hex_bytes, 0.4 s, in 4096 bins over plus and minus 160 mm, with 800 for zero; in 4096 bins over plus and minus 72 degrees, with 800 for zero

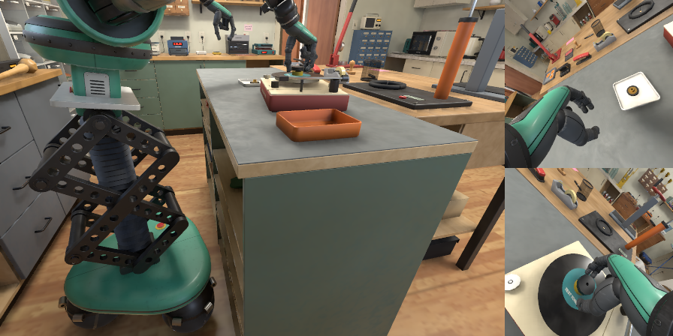R 153 92 895, -2 100 1, 91 1 42, 51, tips 15 14 125, 24 80 125, 7 80 125, -10 40 66, -21 39 59. L -123 8 1248, 0 100 0, -88 0 -47, 35, tips 15 -22 124, 24 -72 125, 6 -72 125, -10 -40 66, -21 -39 60. Base. Camera 1057, 1 47 88, 100 -1 0

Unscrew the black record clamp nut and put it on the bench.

7F58037F57EE809CE07688008008008008008008008008008008008008008008008058028027F3806800A29800800800800800800800800800800800800800800800800800800
